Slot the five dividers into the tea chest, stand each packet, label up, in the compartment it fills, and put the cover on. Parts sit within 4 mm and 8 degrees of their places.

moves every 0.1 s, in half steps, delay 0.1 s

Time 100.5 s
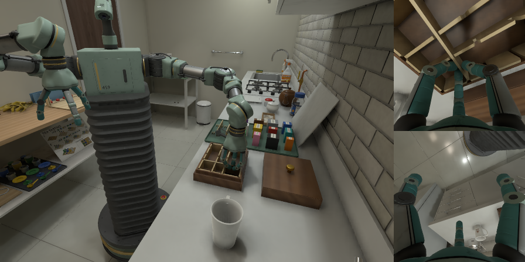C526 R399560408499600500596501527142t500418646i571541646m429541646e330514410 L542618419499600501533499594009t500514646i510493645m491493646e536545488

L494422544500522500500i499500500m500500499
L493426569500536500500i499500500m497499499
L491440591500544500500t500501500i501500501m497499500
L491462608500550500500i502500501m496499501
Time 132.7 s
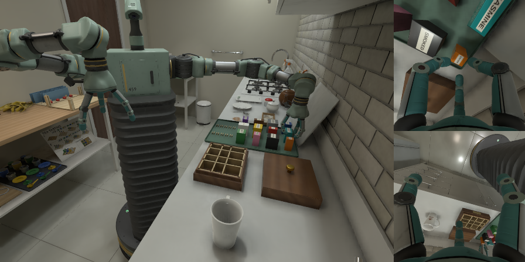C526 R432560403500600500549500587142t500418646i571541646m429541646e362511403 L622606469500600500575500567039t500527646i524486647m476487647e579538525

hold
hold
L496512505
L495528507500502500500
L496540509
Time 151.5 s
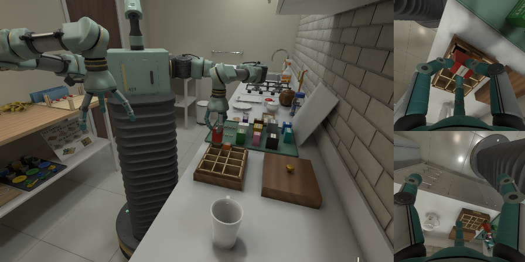C526 R432560403500600500549500587142t500418646i571541646m429541646e362511403 L528594457500600500576500565027t500522646i519490646m481489646e578541506

L496512500
L496512502499498498500t500489495m511509494
L498512501
L496512502
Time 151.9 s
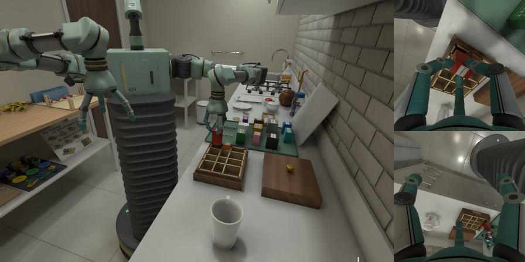C526 R432560403500600500549500587142t500418646i571541646m429541646e362511403 L528596457502600500574499567027t500521646i519489646m481489646e578542504

L496514502
L496514502
L498514501
L498512501
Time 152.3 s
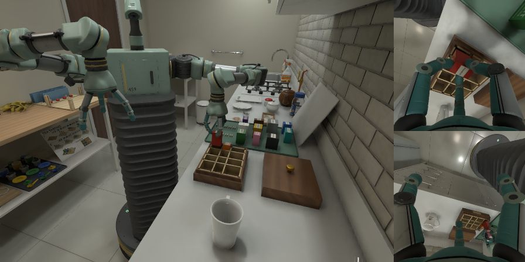C526 R432560403500600500549500587142t500418646i571541646m429541646e362511403 L528599457502600500574499567027t500521646i519489646m481489646e578543505

L498512501
L497512504
L497514504
L497514504
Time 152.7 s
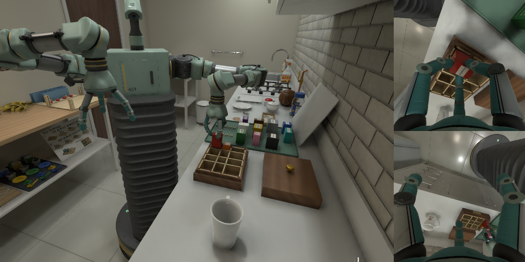C526 R432560403500600500549500587142t500418646i571541646m429541646e362511403 L528601457502600500574499567027t500521646i519489646m481489646e578544505

L498514501
L498514501
L498512501
L496512502
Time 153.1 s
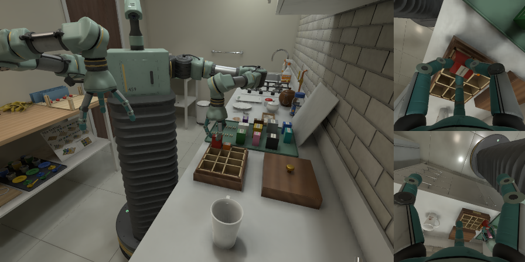C526 R432560403500600500549500587142t500418646i571541646m429541646e362511403 L528604457502600500574499567027t500521646i519489646m481489646e578546505

L496512502
L496514502
L498514501
L498514501
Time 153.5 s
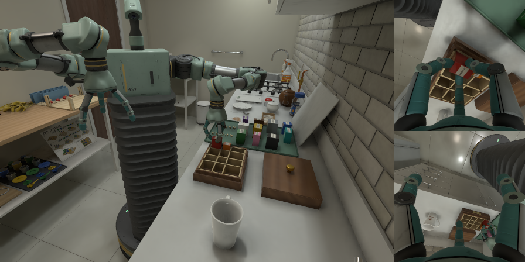C526 R432560403500600500549500587142t500418646i571541646m429541646e362511403 L528606457502600500574499567027t500521646i519489646m481489646e577547505

L498512501
L496512502
L496512502
L496514502i490507495
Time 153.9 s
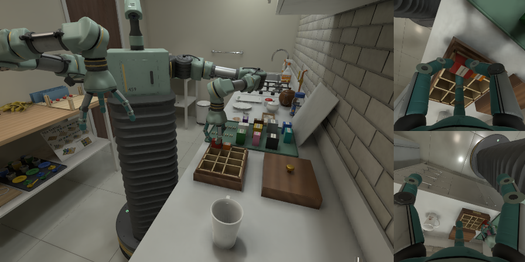C526 R432560403500600500549500587142t500418646i571541646m429541646e362511403 L528609457502600500574499567027t500521646i519489646m481489646e577548505

L498514501
L498512501
L499508503
hold
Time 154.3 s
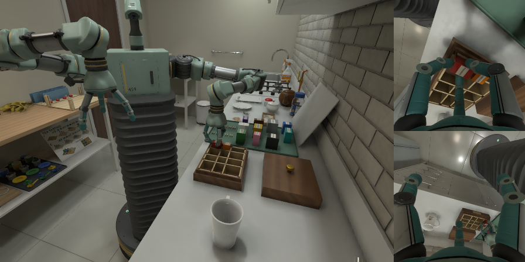C526 R432560403500600500549500587142t500418646i571541646m429541646e362511403 L528612457502600500574499567027t500521646i519490646m481489646e577549505

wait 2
Lt500494498i495504498m507505497
Lt500499500i499500500m501501500
Lt500501500i501499500m499499500
Lt500503500i502499500m498499500
Li503499500m498499500
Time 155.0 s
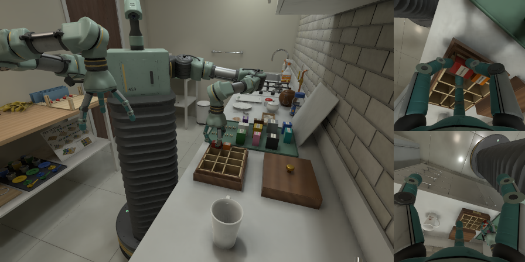C526 R432560403500600500549500587142t500418646i571541646m429541646e362511403 L528612457502600500574499567030t500523647i519489646m480488646e577549506

Li502499500
Lm499500500
hold
hold
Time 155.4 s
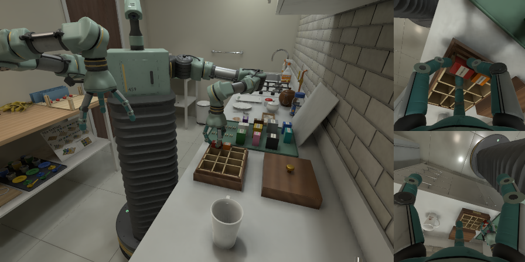C526 R432560403500600500549500587142t500418646i571541646m429541646e362511403 L528612457502600500574499567034t500525647i522488646m478487646e577549506

hold
L499482503t500505500i503498500m496498500
L501466506i504498500
L511452521500504500500
L523450540500510500500t500502500i503498501m498499500
L541460566500514500500
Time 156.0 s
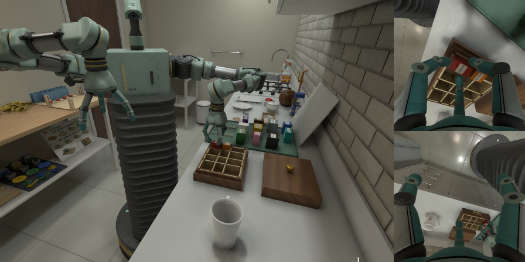C526 R432560403500600500549500587142t500418646i571541646m429541646e362511403 L528608458502600500574499567042t500529647i525486646m474486646e578548507

L555476588500518500500
L569488606500520500500
L576496616501520502500
L579496621501520502500
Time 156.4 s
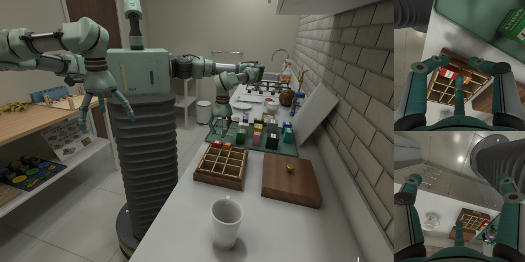C526 R432560403500600500549500587142t500418646i571541646m429541646e362511403 L536604469502600499580499560045t500530647i526485647m474485646e579541524

L578496624500520500500e450438675
L577496625500520500500
L577498622500520500500
L577498622500520500500
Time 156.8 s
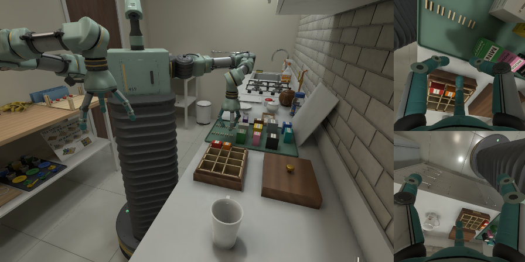C526 R432560403500600500549500587142t500418646i571541646m429541646e362511403 L550604490501600499587499550045t500530647i526485647m474485646e569529559

L578498624500522500500
L580496623500522500500
L579496621500522500500e421458586
L574496615500520500500
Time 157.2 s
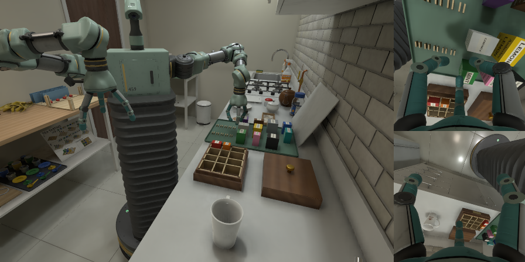C526 R432560403500600500549500587142t500418646i571541646m429541646e362511403 L561604506501600500591500541045t500530647i526485647m474485646e559522573

L569498606499520498500
L559498596500520500500
L553498583500520500500
L542502568502518499500
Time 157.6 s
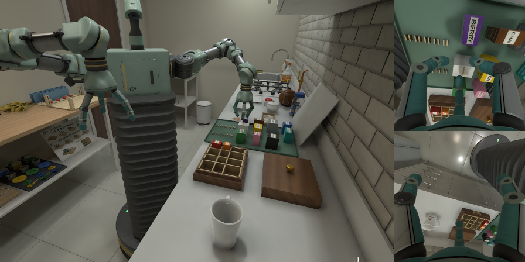C526 R432560403500600500549500587142t500418646i571541646m429541646e362511403 L573604523500600499595500531045t500530647i526485647m474485646e549517584

L533508555
L522510538502508499500
L514508527
L507506514
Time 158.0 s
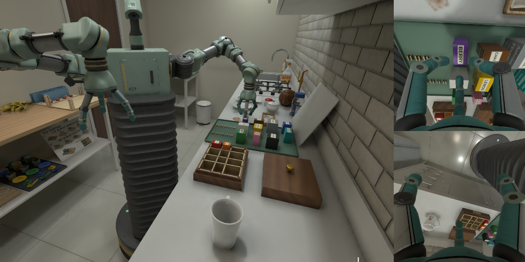C526 R432560403500600500549500587142t500418646i571541646m429541646e362511403 L579605533500600500597500523045t500530647i526485647m474485646e545515586

L502504508
hold
hold
hold
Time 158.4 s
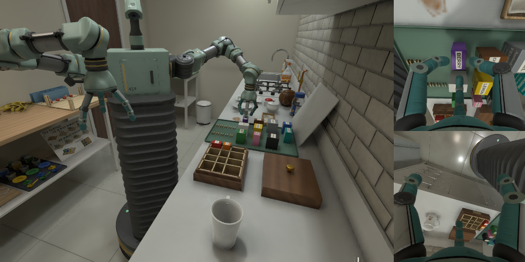C526 R432560403500600500549500587142t500418646i571541646m429541646e362511403 L580607534500600500597500522045t500530647i526485647m474485646e545515586

L497512499
L497526499
L497536499497500499500
L497534499e510526497
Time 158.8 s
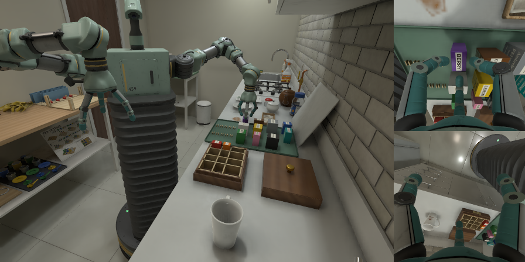C526 R432560403500600500549500587142t500418646i571541646m429541646e362511403 L580609534500600500597500522045t500530647i526485647m474485646e546516586

L496524502e506520499
Le503514501
hold
hold
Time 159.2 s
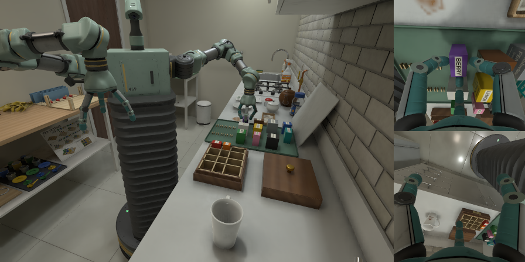C526 R432560403500600500549500587142t500418646i571541646m429541646e362511403 L580613534500600499597500522045t500530647i526485647m474485646e547519586

hold
Lt500496500i496502500m503501500
Lt500495500i495503500m504502500
Lt500495500
Lt500495500i495503500m504502500
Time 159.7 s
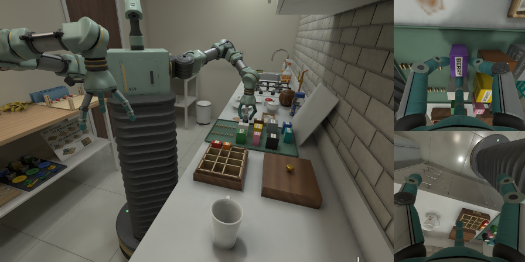C526 R432560403500600500549500587142t500418646i571541646m429541646e362511403 L580613534500600499597500522040t500527647i524486647m475486646e547519586

Lt500499500i498501499m501500500
Lt500495498i493505497m506503498
Lt500491496i488508494m511506495
Lt500488495i485509493m514508494
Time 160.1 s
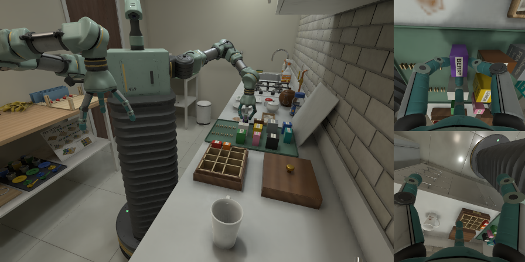C526 R432560403500600500549500587142t500418646i571541646m429541646e362511403 L580613534500600499597500522036t500526647i523486647m477487646e547519586

hold
Lt500491497i488508495m510506496
Lt500493497i491507496m507504497
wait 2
L498480501
